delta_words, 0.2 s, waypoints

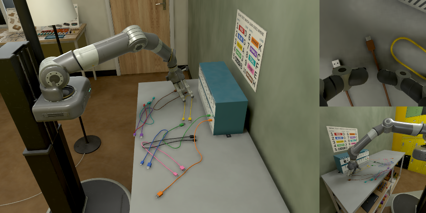R 93 863 1467, 24 97 8, 36 -2 -93, 12, tips 0 -19 158, 30 124 158, 0 17 160, -30 125 157. Base. Camera 893, -3 55 83, 100 5 0

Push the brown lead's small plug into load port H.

R right 11 down 6 away 1 tipaway 1 ccw 1 tipright 2 close 5t500502499i500499500m500496498r500498502 B500500500
